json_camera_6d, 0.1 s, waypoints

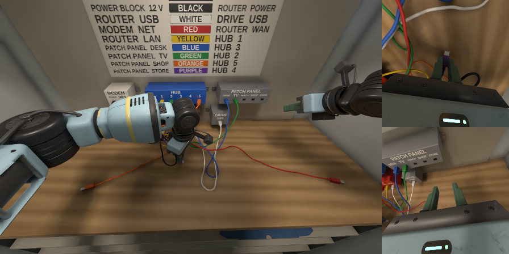R 350 -64 466, -8 -1 100, 100 -5 8, 34. L -42 113 523, -12 72 69, -45 58 -68, 14. Base. Head 0 40. Camera 474, 0 -76 -64
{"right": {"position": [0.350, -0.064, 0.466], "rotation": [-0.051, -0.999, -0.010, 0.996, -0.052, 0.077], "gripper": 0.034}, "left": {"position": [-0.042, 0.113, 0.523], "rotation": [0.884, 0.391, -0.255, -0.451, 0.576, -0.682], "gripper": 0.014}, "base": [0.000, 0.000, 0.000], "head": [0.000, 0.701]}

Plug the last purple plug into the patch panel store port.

{"right": {"position": [0.351, -0.064, 0.466], "rotation": [-0.051, -0.999, -0.010, 0.996, -0.052, 0.077], "gripper": 0.034}, "left": {"position": [-0.037, 0.111, 0.519], "rotation": [0.889, 0.378, -0.257, -0.443, 0.575, -0.687], "gripper": 0.000}, "base": [0.000, 0.000, 0.000], "head": [-0.001, 0.692]}
